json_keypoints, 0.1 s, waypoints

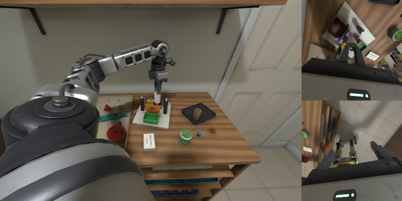R 361 -181 365, 0 0 -100, 0 -100 0, 110. L 431 462 169, 0 -1 -100, -30 -95 1, 17. Base. Head 53 37. Camera 92 70 495, 48 64 -60, 80 -60 0
{"right": {"points": [360.7, -180.5, 485.2, 360.7, -115.6, 365.2, 360.7, -245.6, 365.3]}, "left": {"points": [430.8, 463.2, 289.1, 425.1, 444.5, 169.2, 436.3, 480.3, 169.0]}, "base": [0.0, 0.0, 0.000], "head": [0.930, 0.647]}

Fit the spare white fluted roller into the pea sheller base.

{"right": {"points": [360.5, -180.9, 485.2, 360.6, -116.0, 365.2, 360.6, -246.0, 365.2]}, "left": {"points": [430.6, 463.2, 239.1, 427.6, 452.6, 119.2, 433.7, 472.1, 119.0]}, "base": [0.3, 0.2, 0.001], "head": [0.912, 0.645]}
